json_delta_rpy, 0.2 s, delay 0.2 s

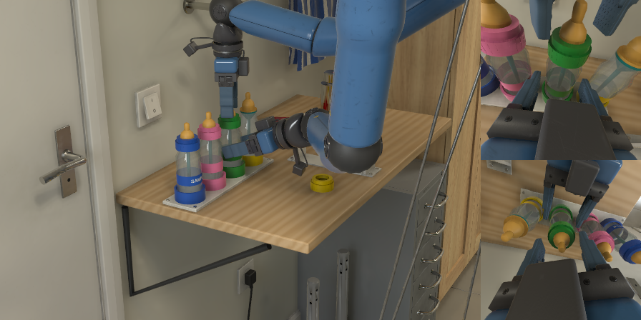R 636 32 169, 0 0 -100, -66 75 0, 62. L 616 27 77, 89 26 -38, 27 -96 -1, 68. Base. Camera -681 1159 731, 70 -61 -37, -67 -75 -2

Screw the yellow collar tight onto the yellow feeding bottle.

{"right": {"position": {"x": -17.1, "y": -16.0, "z": -0.1}, "rotation": {"roll": -0.4, "pitch": -1.8, "yaw": 19.2}, "grip": 0.72}, "left": {"position": {"x": -18.1, "y": 21.4, "z": 2.0}, "rotation": {"roll": -0.9, "pitch": -2.6, "yaw": -0.1}}}
